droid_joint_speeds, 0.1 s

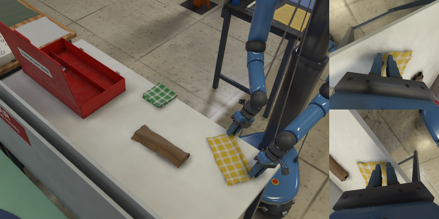R joints -38 -5 90 -25 -76 -17, 416 -73 19, 38 -23 -90, -77 47 -44, 18. L joints -4 5 78 13 -60 -121, 543 136 19, 38 -22 -90, 77 -46 44, 18. Torso joints 828. Base. Camera 1457 400 1305, -52 -46 -72, -68 73 3

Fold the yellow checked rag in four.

[-0.02, -0.05, 0.22, 0.18, -0.20, -0.08, 0.80, 0.00, -0.03, 0.24, -0.13, -0.36, 0.05, 0.81, 0.000, 0.000, 0.000, 0.00]
